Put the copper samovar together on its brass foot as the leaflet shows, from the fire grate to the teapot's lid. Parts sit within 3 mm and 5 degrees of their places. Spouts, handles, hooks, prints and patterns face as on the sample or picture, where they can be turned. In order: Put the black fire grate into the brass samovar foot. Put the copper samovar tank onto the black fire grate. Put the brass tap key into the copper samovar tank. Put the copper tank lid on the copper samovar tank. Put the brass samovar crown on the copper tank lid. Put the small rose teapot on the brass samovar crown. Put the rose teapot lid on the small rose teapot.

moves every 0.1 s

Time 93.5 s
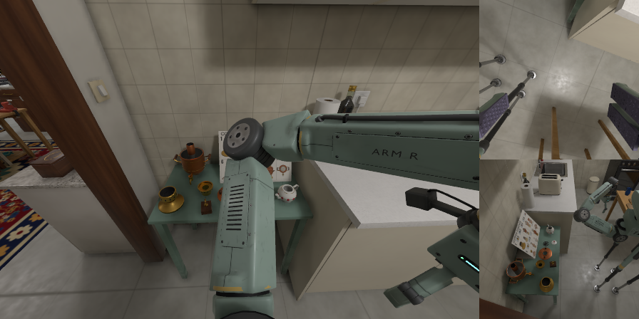C535 R573576277504600509593493535120e507544329

hold
B501502500
B504508500
B508516500
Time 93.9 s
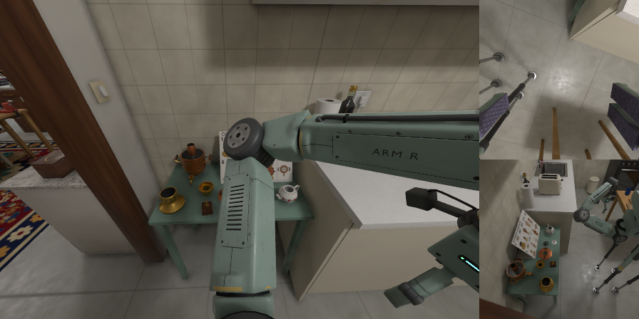C535 R573576277504600509593493535120e508544329

B512524500
B516531500
B518535500
B519537500
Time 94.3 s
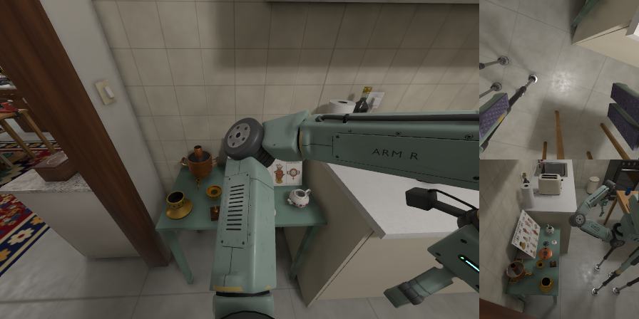C535 R573576277504600509593493535120e509544327

B519538500
B518536500
B516532500
B514527500
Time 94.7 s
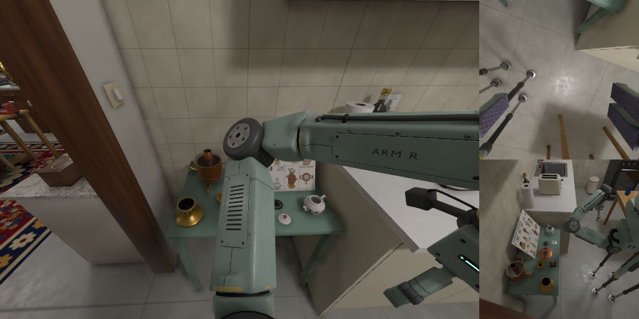C535 R573576277504600509593493535120e509544328

B511521500
B507514500
hold
hold
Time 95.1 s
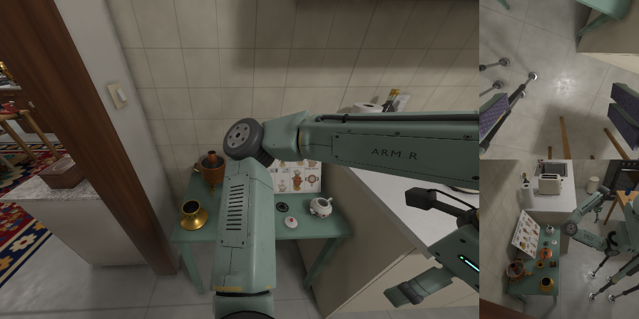C535 R573576277504600509593493535120e507544329

hold
hold
hold
hold
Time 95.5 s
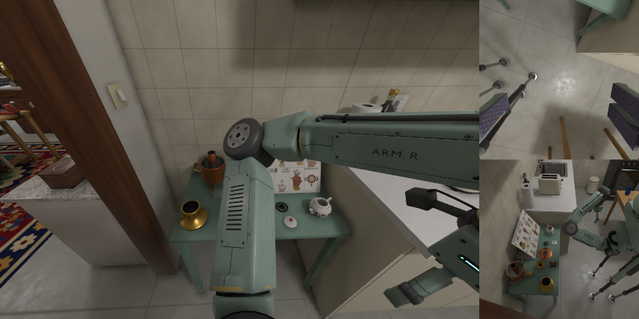C535 R573576277504600509593493535120e507544329

R499506510500498500460
R497512521500495501460
R494519532500492501460e477514506
R494523539500491501460e465506501
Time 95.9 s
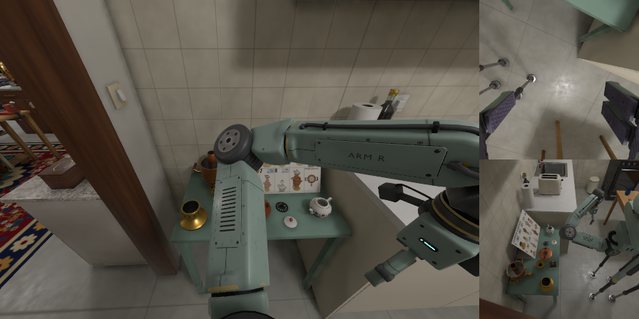C535 R572582288502600509590495543104e501548331

R493525542500490501460e464505499
R493525544501490501460e471513502
R493526544501490501460e475515502
R493526544500489501460e474503496
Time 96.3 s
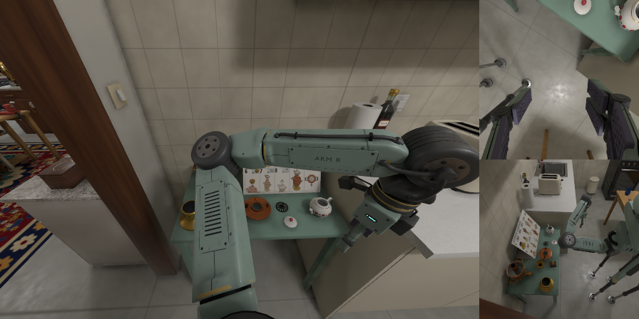C535 R569594307498600509582496557068e488552331

R493525545501489501468e476500495
R493525545501490501500e483506498
R493526545501489501500
R493527546501489501500
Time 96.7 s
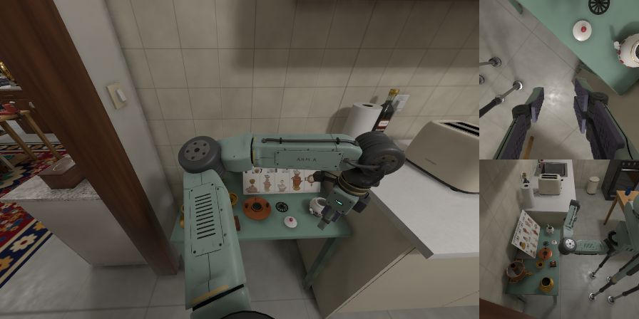C535 R565605327495599508572498570040e480555330

R493527545501489501500
R494526544501490501500e495512502
R494526545501489501500e497511502
R493526545501489501500e499513503
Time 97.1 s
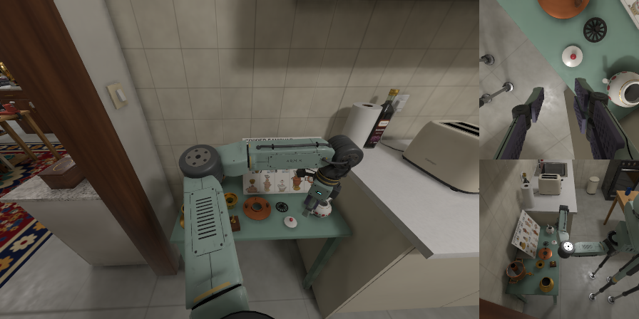C535 R562617346491599507560499580040e478561331

R494526544501490501500e503514504
R494526545501490501500e505513504
R494526545501489501500e507512504
R494525544501489501500e510514505
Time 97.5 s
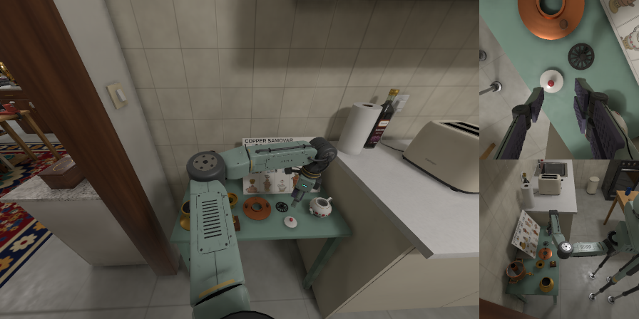C535 R559628366488599506546500589040e480567333

R495524541501491500500e511514505
R495524538501491500500e510514504
R497520524501494500500e508510503
R499516513
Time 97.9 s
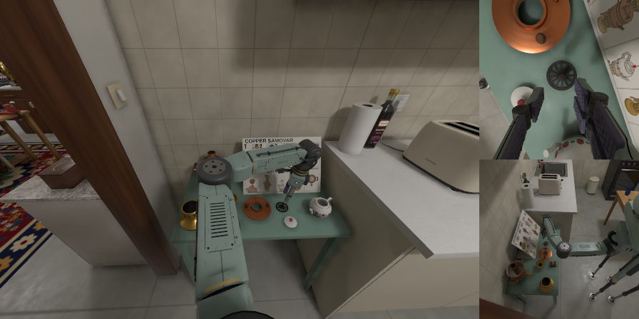C535 R557638379487599504536500593040e484573335

R500508504501500500500
hold
R501500500
hold
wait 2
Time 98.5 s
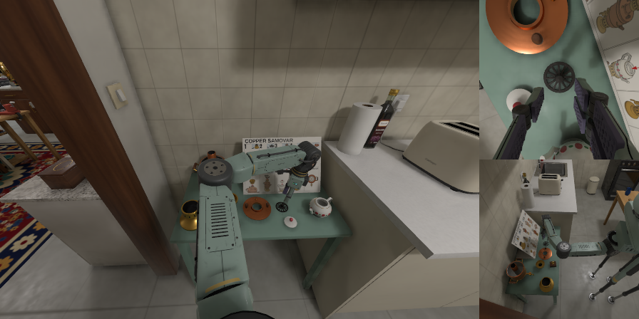C535 R557639380487599505536500593040e484574335

hold
R501500500
hold
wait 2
R497509501500499500485
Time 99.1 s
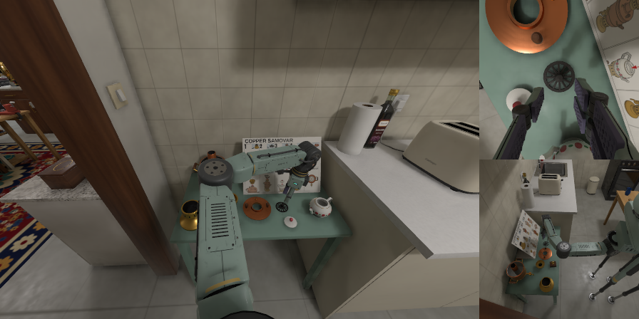C535 R557639380487599505536500593040e484574335

R494520502
R493527502
R494528502
R496523502e499508500
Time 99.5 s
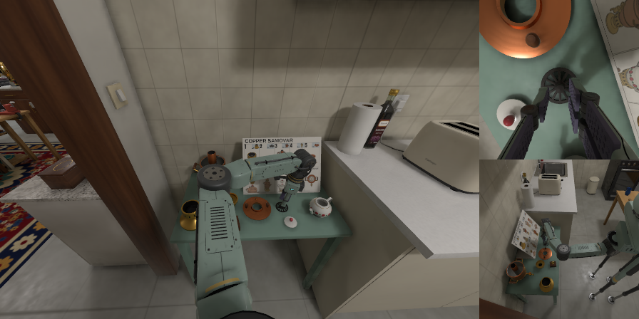C535 R554650381487599505535500593025e483580335

R497516501500500500475e500506501
R499508500e500504501
R500503500
hold
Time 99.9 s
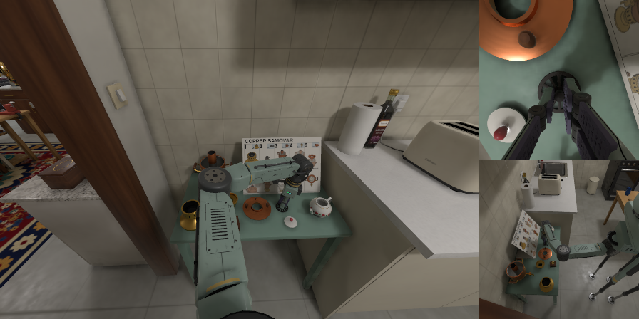C535 R554654381487599505535500593012e483582335

hold
R500487500
R498474500
R488466498500501500500
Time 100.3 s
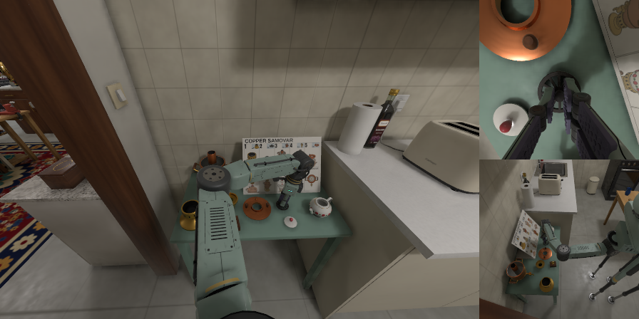C535 R554649381487599505535500593011e482579335

R475466496e476479492
R461476494500502500500e463484487
R450487492e457490483
R445493492499502500500e454493479
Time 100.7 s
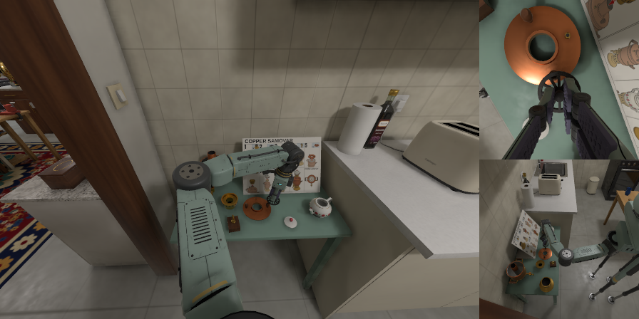C535 R538638379487599506538499593011e467573330

R444493492499503500500e455495476
R446492492500503501500e458495474
R446493492500502501500e461495472
R444493492499502501500e462494469
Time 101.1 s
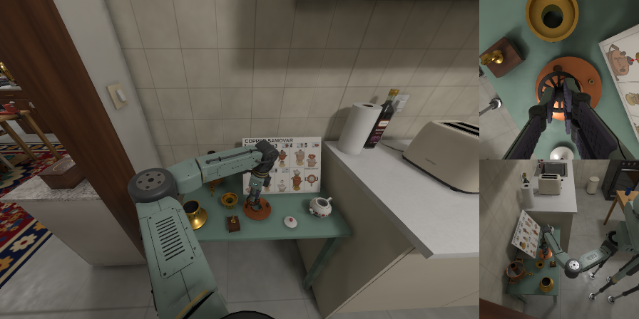C535 R514635375487599507541499591011e448571318

R445493491499503500500e465495468
R446493491500503500500
R445493491500502500500
R447493492499502501500e474498467
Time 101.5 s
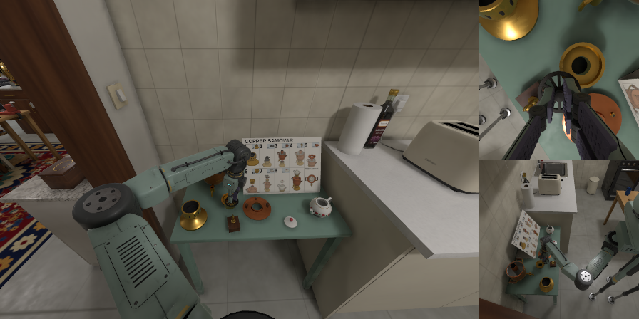C535 R490632371488599507545499589011e433570303

R445492493499502501500e476495465
R444492492500503501500e478495464
R446493491500503500500e481499466
R449493492500502500500e484499468
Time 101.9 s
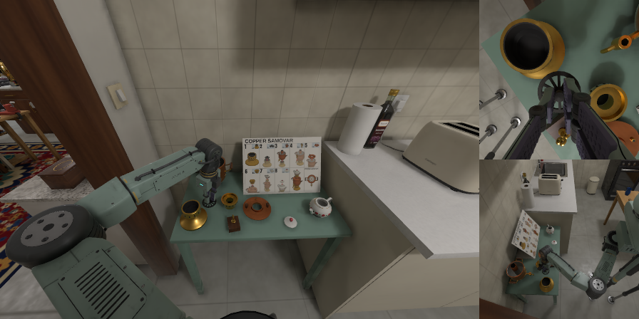C535 R466629368488599507549500587011e423569288

R453495493500502500500e488499473
R467501495
R482508498
R493507499500500501500
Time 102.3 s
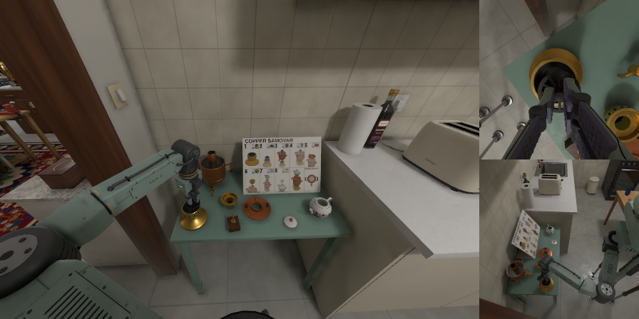C535 R451629365489599507550500586011e419570279

hold
hold
hold
R500500501
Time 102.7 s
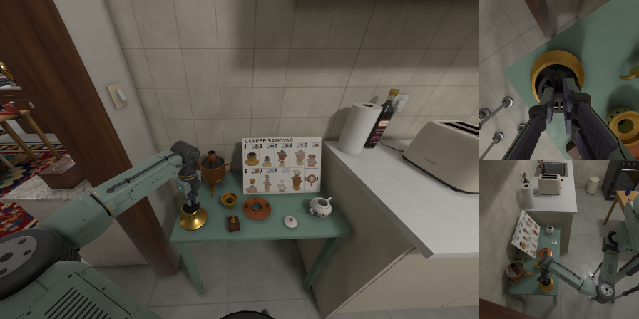C535 R450630365488599507551500586011e419570279

R499502500
R498504500
R497504499
R497504499
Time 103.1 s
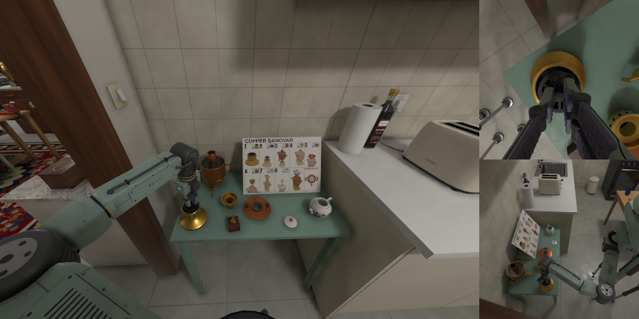C535 R449631365488599507551500586011e419571278

R498504500
R498505500
R499505500
R499505500
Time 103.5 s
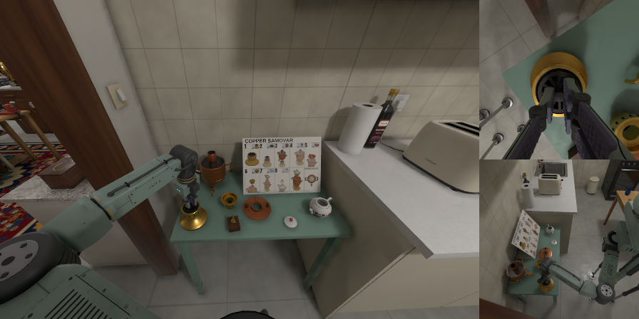C535 R448634365488599507551500586011e419572278

R500504500
R500504500
R500505500
R500505500
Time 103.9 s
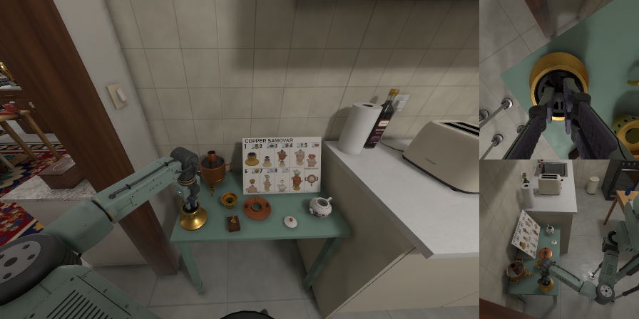C535 R448636365488599507551500586011e418573278

R500505500
R500505500
R500505500
R500505500
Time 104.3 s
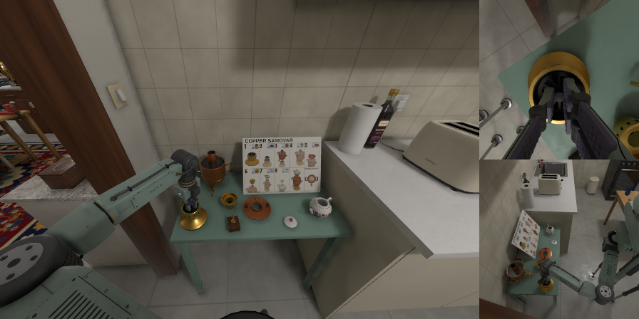C535 R448638365488599507551500586011e418574278

R500505500
R500504500
R500504500
R500504500
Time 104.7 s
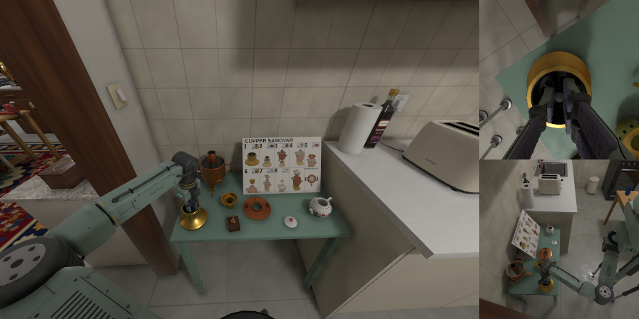C535 R448640365488599507551500586011e418576278

R500503500
R500500500
hold
hold
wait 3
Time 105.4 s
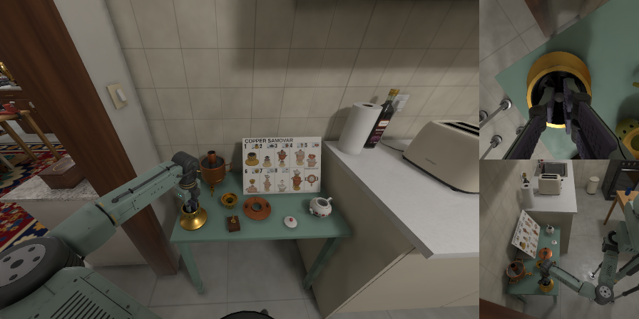C535 R448640365488599507551500586011e418576278

R501499499500500500510
R501499499500500500507
R500499500
R499497500
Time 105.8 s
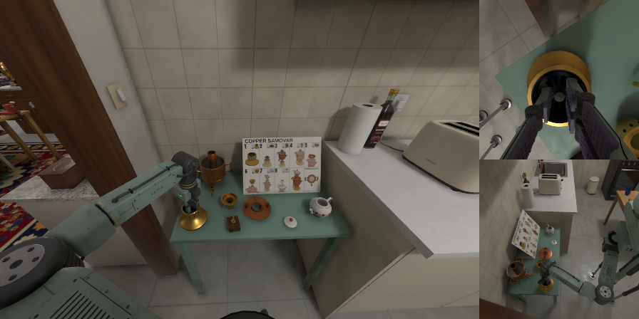C535 R449639365488599507551500586018e418576278

R500488501
R501478503
R506471514502505502500
R512470526504510504540
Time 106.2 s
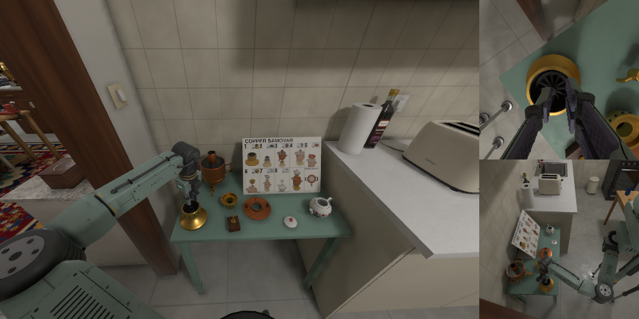C535 R450629369487599510555499583018e419572280

R515471535505513505540e514483526
R516472540505514505540e516483527
R518472541506515505540e517486527
R518472541506515505540e517489525
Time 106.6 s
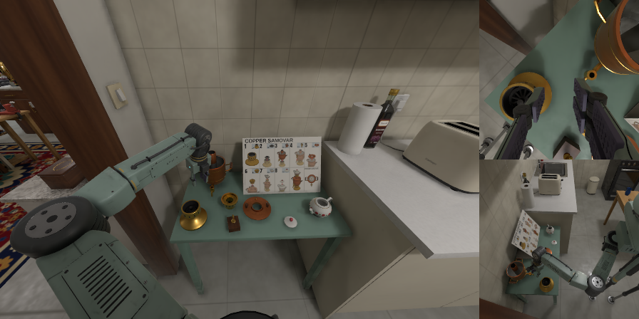C535 R458617386483596521572498570043e426565292

R517472541506515505536e518489524
R517473541507515505500e519490524
R517473541507515505500e519491522
R517472541507515505500e520491521
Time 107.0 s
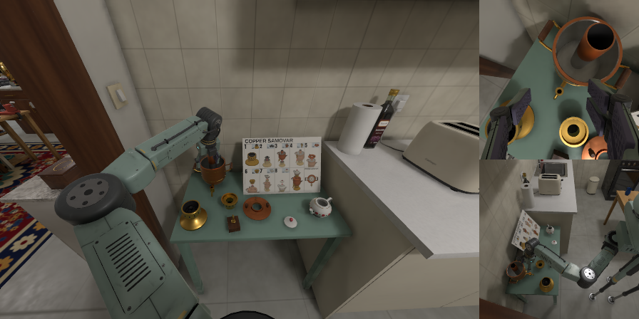C535 R465605404482593533586498551074e435561303

R517474539506514505500e521492520
R515478535506513504500e519494518
R509490525504508503500
R502501515502504502500
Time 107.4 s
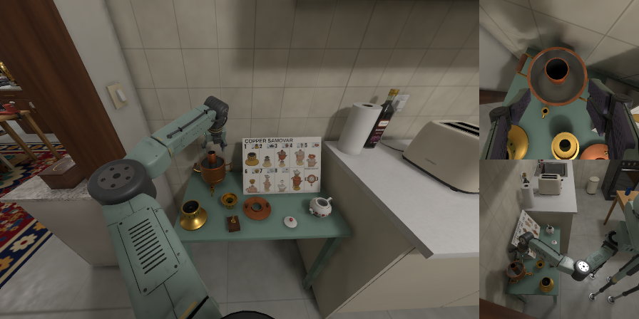C535 R471598417483589541593500538074e443558311

R500505508
hold
R500500500501500500500
hold
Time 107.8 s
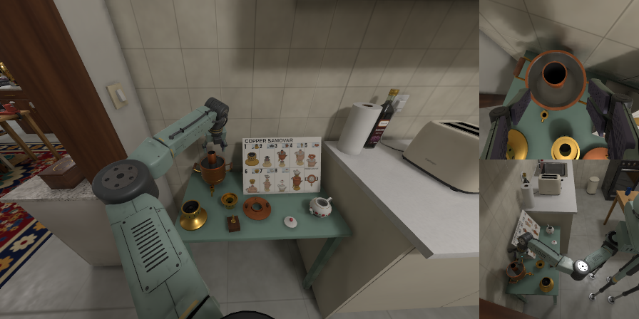C535 R470599419483589542593500537074e444559312

R499501500500500500482
R494506504501500500500
R489513509
R489522513
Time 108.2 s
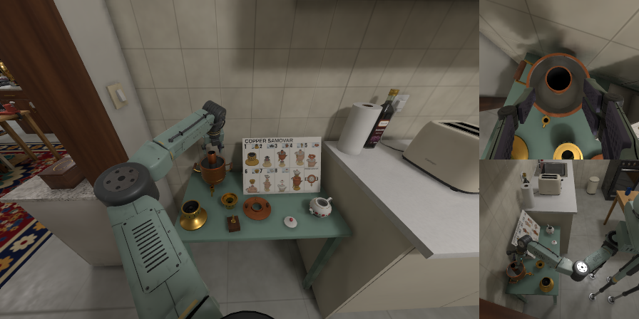C535 R467602421483589543593500537059e443561312

R492527514
R494527514
R494525512
R497518509e503509504
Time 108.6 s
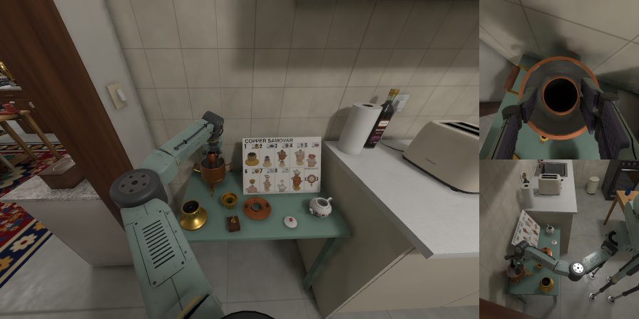C535 R465614427483589543593500537056e445568315

R498513506500501500470e502505502
R498506503e500501499
R499502501
hold
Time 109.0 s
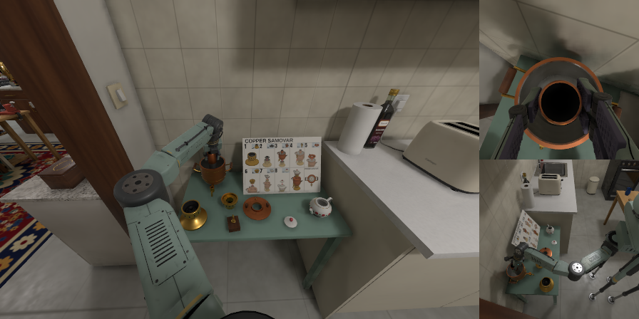C535 R465616428484589543593500536043e446569316

R500500500
hold
hold
hold
hold
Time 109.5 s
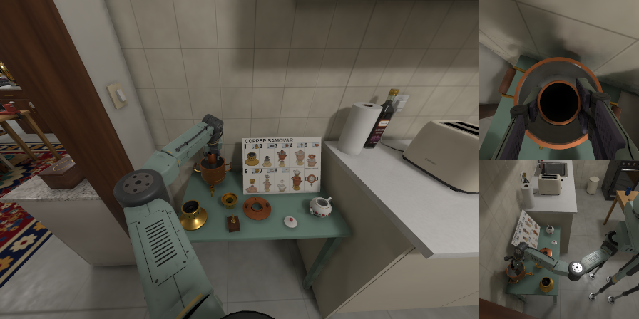C535 R464616428484589543593500536043e446569316

R499490500
R499478499
R499463495501500500500
R499453487
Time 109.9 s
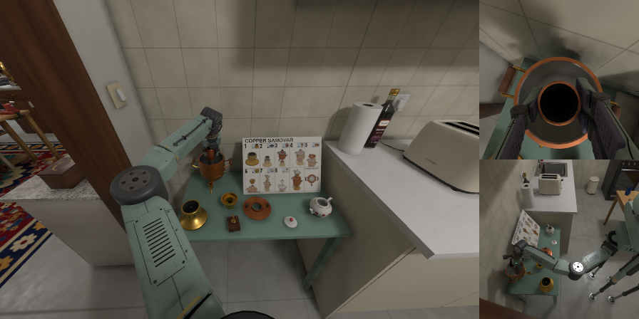C535 R464607427484589543593500536043e446566315

R494458474e485478481
R491466463500499500500e477480472
R489473457e474484467
R489475456e475485464
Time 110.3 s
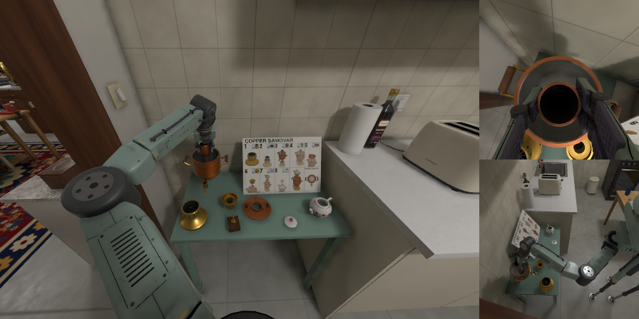C535 R460593411483589543593500537043e437558304

R489478454e476487463
R489482453500499500500e478490462
R489487453e479494461
R488491451e479496457
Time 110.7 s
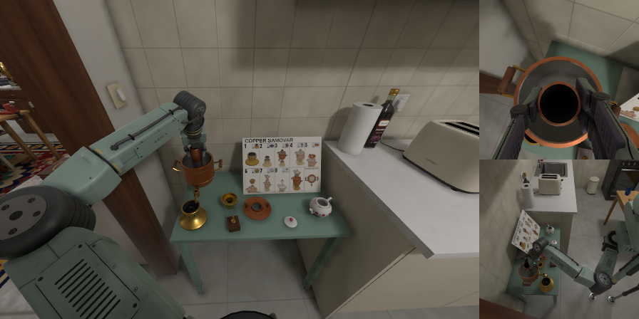C535 R455587391483588544593500538043e427554287

R487496451499499500500e481499457
R487500451e483502457
R489502454e485505458
R490503460500499499500e488506462
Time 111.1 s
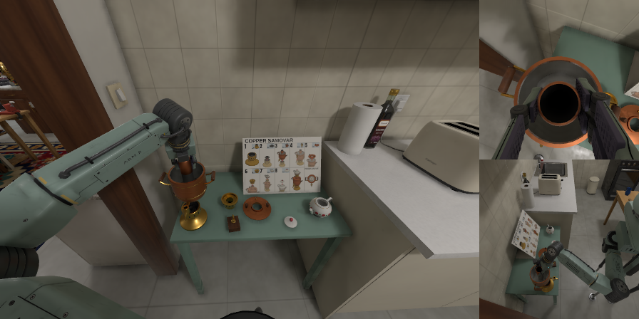C535 R449589371482589543592500538043e419555269

R493506472e492506473
R497509486e496505486
R500506495
hold
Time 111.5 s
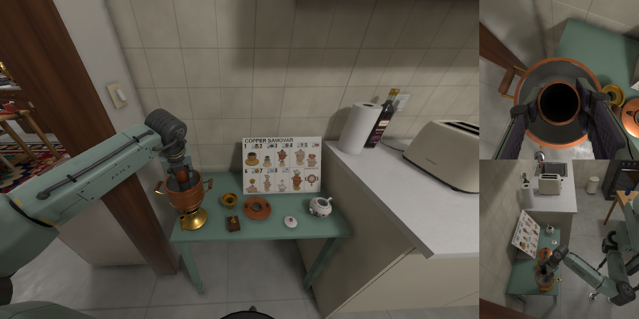C535 R448592365482589543592499539043e417557261

R500497499
hold
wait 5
R500498499
R500500499500501500500
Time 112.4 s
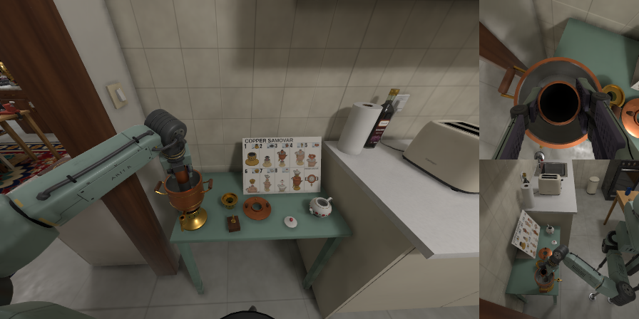C535 R448593365483589543592499539043e417558261

R501502498
R501502498500501500500
R500502499
R500502499
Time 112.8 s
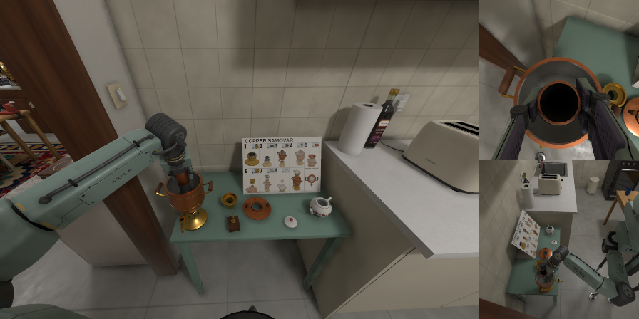C535 R448595365483589543593499538043e416559261

R501502499
R501502499
R500502499
R500502499
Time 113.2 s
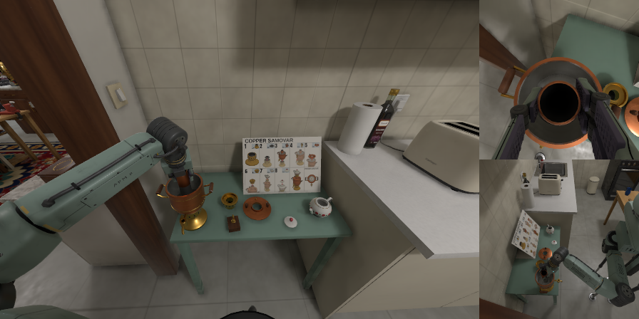C535 R448597365483589543593499538043e416560261

R500502499
R500502499
R500502499
hold
R500498500
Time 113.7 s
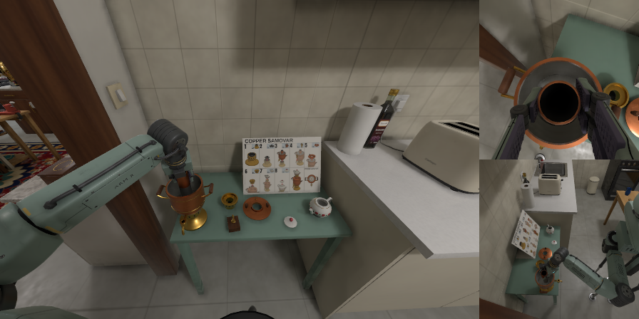C535 R448598365483589543593499538043e416561261

R500498499
hold
hold
hold
hold
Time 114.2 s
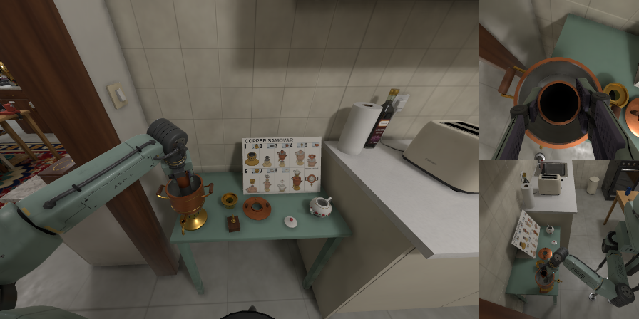C535 R448598365483589543593499538043e416561261

R500498499500500500519
R500500499
R500500499
R500500499
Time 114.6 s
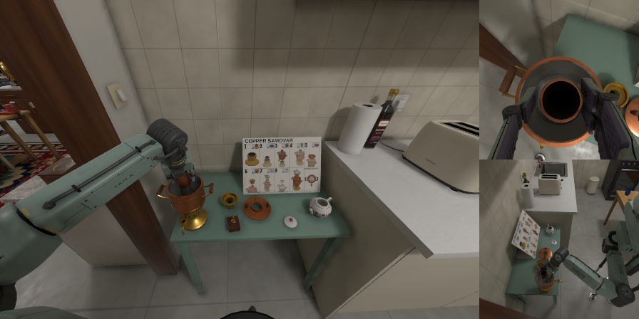C535 R448598365483589543593499538060e416561261

R500497499
R501488497
R503478494
R507472486500501500500
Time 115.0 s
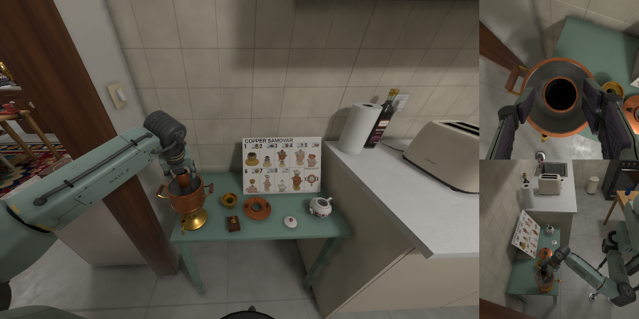C535 R449591363483589543593499538062e416559260

R513473477499502500468e502486487
R521486468499502500500e501489482
R528503464498503500500e499497482
R533520474497504499500e498504493
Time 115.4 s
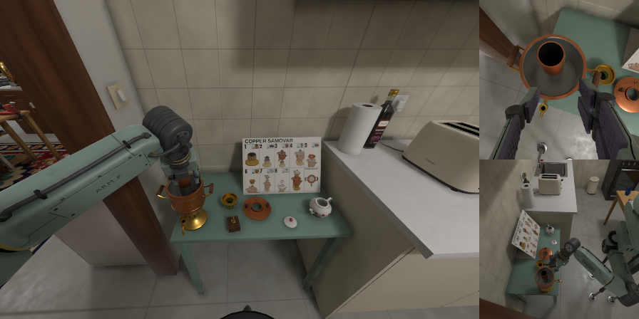C535 R459588349485589542594500534047e417556253

R537531487497504499500e499505508
R538537496497504499500e500506520
R537538500498504499500e501506524
R537538501498504499500
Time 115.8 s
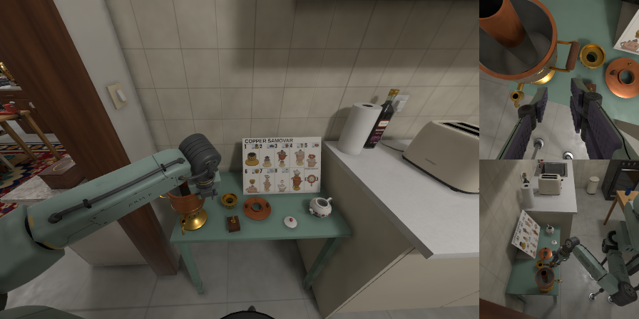C535 R475604348488591540596500528030e417558260

R537538501498504499500
R536537502498503499500
R536538502498503499500
R534536502498504500500e510506535
